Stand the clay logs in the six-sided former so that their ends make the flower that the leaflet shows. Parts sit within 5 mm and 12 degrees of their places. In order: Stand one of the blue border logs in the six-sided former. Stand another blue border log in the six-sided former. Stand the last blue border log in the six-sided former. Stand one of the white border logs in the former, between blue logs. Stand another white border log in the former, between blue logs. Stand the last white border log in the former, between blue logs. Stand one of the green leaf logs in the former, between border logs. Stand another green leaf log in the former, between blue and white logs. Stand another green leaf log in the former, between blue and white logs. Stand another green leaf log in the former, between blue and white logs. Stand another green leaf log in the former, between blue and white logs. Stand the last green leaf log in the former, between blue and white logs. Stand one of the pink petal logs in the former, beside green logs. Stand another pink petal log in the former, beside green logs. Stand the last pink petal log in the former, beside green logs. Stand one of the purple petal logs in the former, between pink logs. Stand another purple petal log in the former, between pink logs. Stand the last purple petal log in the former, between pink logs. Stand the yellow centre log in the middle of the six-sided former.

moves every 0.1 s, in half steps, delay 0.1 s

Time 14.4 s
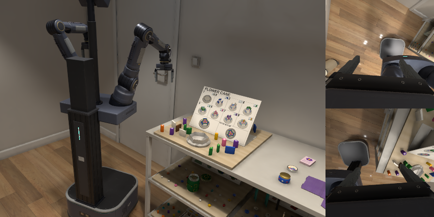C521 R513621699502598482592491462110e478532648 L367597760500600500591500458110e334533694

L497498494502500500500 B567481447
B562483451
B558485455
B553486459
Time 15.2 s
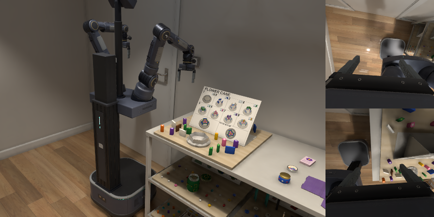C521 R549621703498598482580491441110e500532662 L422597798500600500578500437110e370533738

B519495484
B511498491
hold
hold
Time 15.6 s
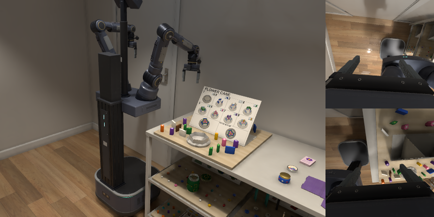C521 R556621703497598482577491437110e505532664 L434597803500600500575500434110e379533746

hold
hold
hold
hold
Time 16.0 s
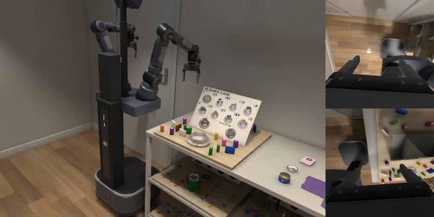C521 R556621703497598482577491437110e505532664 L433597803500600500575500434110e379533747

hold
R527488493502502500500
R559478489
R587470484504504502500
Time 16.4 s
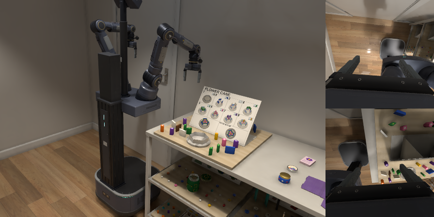C521 R560620702497599483577492437110e506532665 L433597803500600500575500434110e379533747

R600470479504504502500
R610474474504506502500
R610486472504506502500
R613496469504506502500
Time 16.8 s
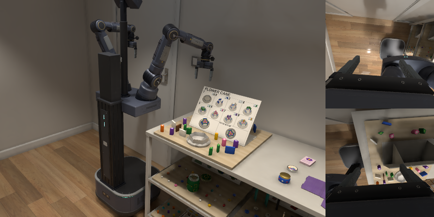C521 R581614698495599486575495434110e514532673 L433597803500600500575500434110e379533747

R613502465502506500500
R611506466502504500500
R609506466504502498500
R609508466504500498500
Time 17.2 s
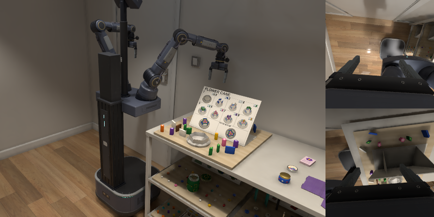C521 R607615690493599489573498431110e535542686 L434597803500600500575500434110e379533747

R609506464
R589506470502498500500
R568504478
R535500488502500498500
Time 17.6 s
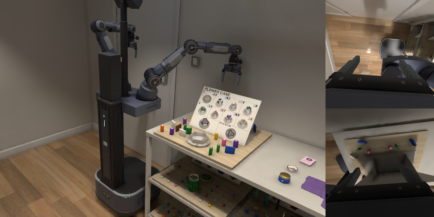C521 R627616684493599491573499432110e552559688 L434597803500600500575500434110e379533747

R509498495
hold
hold
hold
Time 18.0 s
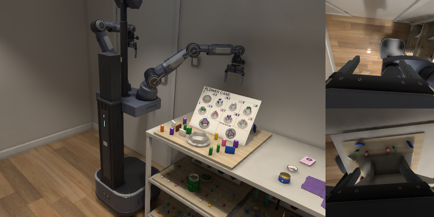C521 R628617683494599491573499432110e554560688 L434597803500600500575500434110e379533747

hold
R489520511500522498460
R480546522499546494460
R474566533499564492460
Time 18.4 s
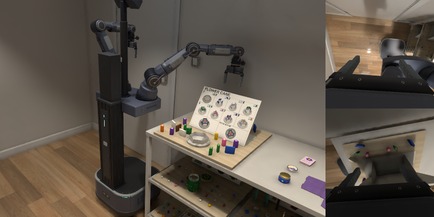C521 R627620685494599492566498425110e553559688 L434597803500600500575500434110e379533747

R470576540499574492500
R470580542501578492460
R470582542501580492460
R468582540501582494460
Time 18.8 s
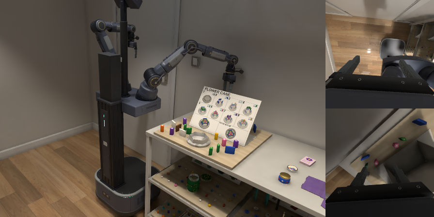C521 R621638694496600494511495401070e549555694 L434597803500600500575500434110e379533747

R468582542501582494460
R470582542503582494460
R468584542503582494470
R470582542504580496500
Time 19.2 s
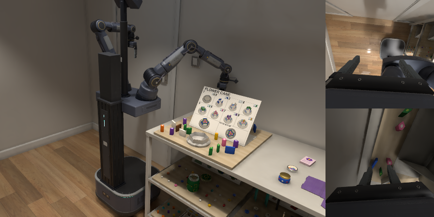C521 R615656703498600498453497412030e550557701 L434597803500600500575500434110e379533747

R470578540504576496500
R475572533502564498500
R484556520502544498500
R491532511502522498500
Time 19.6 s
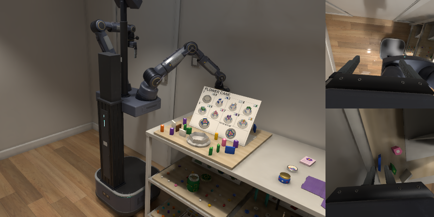C521 R611670709499600500421499439025e551561707 L434597803500600500575500434110e379533747

hold
hold
hold
R500518496500500500500
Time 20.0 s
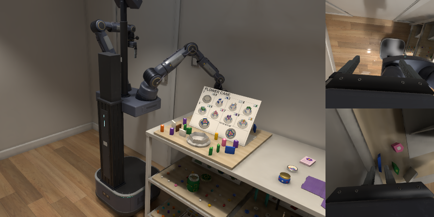C521 R610673710500600500417500444025e552563709 L434597803500600500575500434110e379533747

R503538494
R501542494
R500532498
R498518498
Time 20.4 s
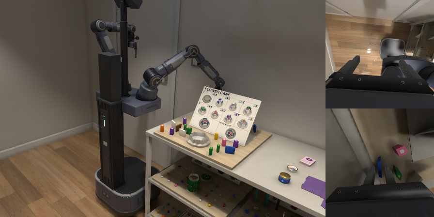C521 R611680709500600500417500445025e554567709 L434597803500600500575500434110e379533747

hold
hold
hold
R498498500498500500483
hold
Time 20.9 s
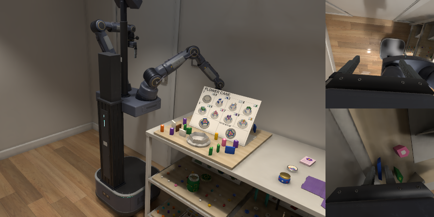C521 R611682709500600500417500444025e555568709 L434597803500600500575500434110e379533747

R498498500500500500500
hold
hold
hold
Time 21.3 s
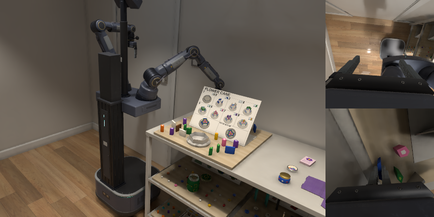C521 R611682709500600500417500445009e555568710 L434597803500600500575500434110e379533747

hold
R498498500500500500497
R498480500
R500448498
R498416496
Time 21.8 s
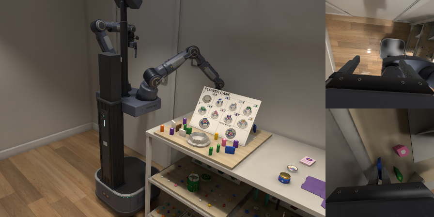C521 R611681710499600500417499445008e555567710 L434597803500600500575500434110e379533747

R498402496
R494394483500492500500
R489392457500482500500e458440466
R485388437500476498500
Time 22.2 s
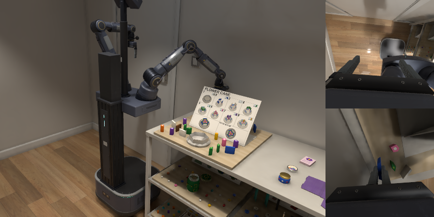C521 R610659707500600500419500441008e545553704 L434597803500600500575500434110e379533747

R485386433500474498500
R485388433500474500500
R486388431500474500500
R486390431500474500500
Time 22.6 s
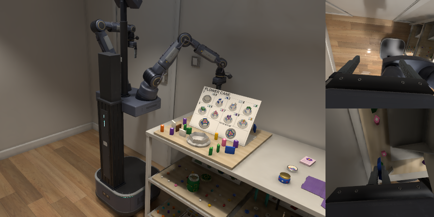C521 R608638695501600500430501429008e537544696 L434597803500600500575500434110e379533747

R484390431500474500500
R478396426500468500500
R469408417502458502500
R457440406504448504500
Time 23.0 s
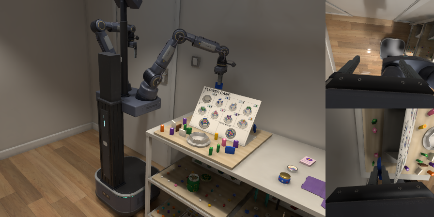C521 R605616680502600501446502416008e528537684 L434597803500600500575500434110e379532747

R444484398506440503500
R444526398504440502500
R452554397502446500500
R461568400500452498500
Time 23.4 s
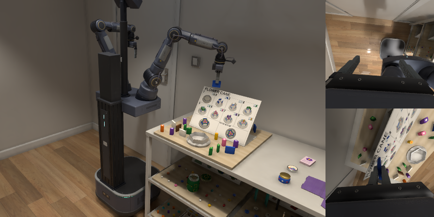C521 R593612657499600505488505401008e521535674 L433597803500600500575500434110e379533747

R464576397498456498500
R467576399496458498500
R467576399496458498500
R467576401498458496500
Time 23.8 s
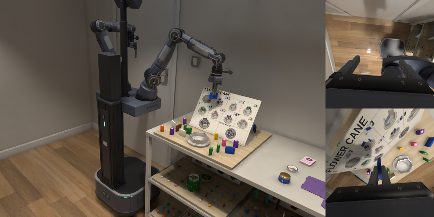C521 R586628636498600503520504402008e528539671 L434597803500600500575500434110e379533747

R467576401498458496500
R465576401498458498500
R467574403496458498500
R467576401496458498500
